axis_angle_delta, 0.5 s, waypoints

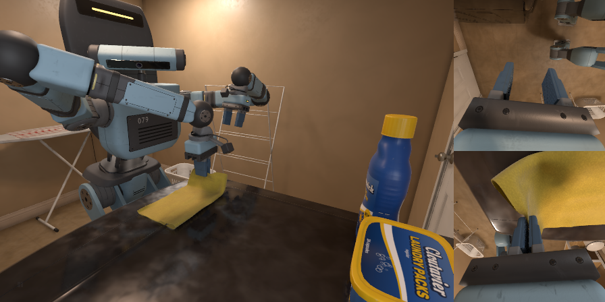R 543 -205 1095, 0 6 -100, 4 -100 -6, 4. L 499 48 1200, -4 -25 -97, -99 17 0, 49. Camera 956 -762 1369, -49 82 -29, 86 52 2

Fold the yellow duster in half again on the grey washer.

right position: 0.0 -7.8 4.6; rotation: 1.00 0.04 -0.03 14.9; gripper: 0.0
left position: 0.0 0.0 0.0; rotation: 0.47 -0.05 0.88 0.2
